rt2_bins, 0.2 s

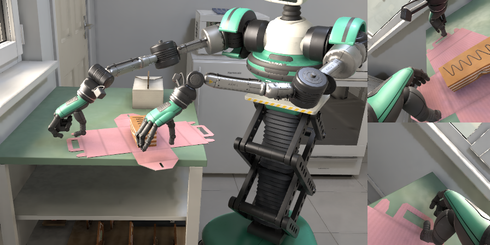R 711 -430 16, 3 -1 -100, 82 -58 3, 18, tips 16 24 107, 17 70 107, 6 44 74, -10 40 66, -21 39 60. L 600 -166 39, -3 -4 -100, -82 57 0, 76, tips 15 -1 124, 21 -92 125, 4 -92 125, -12 -93 122, -28 -94 108. Base. Camera 1428 485 506, -78 -52 -36, -57 82 4

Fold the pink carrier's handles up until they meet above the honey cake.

0 128 127 119 129 130 128 208 128 128 128 128 128 128 128 128 128 128 128 128 128 128 128 128 127 118 128 128 128 52 128 128 128 128 128 128 128 128 128 128 128 128 128 128 128 128 128 128
